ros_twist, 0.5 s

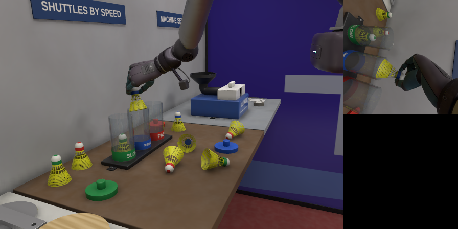R 691 -44 1011, 61 -51 -61, 65 76 1, 12, tips 15 28 124, 15 66 125, 7 43 69, -10 41 61, -21 40 55. Base. Camera 229 798 1172, 35 -90 -25, -93 -36 -4

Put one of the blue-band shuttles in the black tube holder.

twist: {linear: {x: -0.022, y: 0.018, z: -0.054}, angular: {x: 0.12, y: 0.13, z: 0.00}}
gripper: {position: 0.000}
thumb: {thumb_x: 0.000, thumb_y: 0.000, thumb_z: 0.000}
index: {index_x: 0.000, index_y: 0.000, index_z: 0.000}
middle: {middle_x: 0.000, middle_y: 0.000, middle_z: 0.000}
ring: {ring_x: 0.000, ring_y: 0.000, ring_z: 0.000}
little: {little_x: 0.000, little_y: 0.000, little_z: 0.000}
cmd_vel: {linear: {x: 0.000, y: 0.000}, angular: {z: 0.000}}
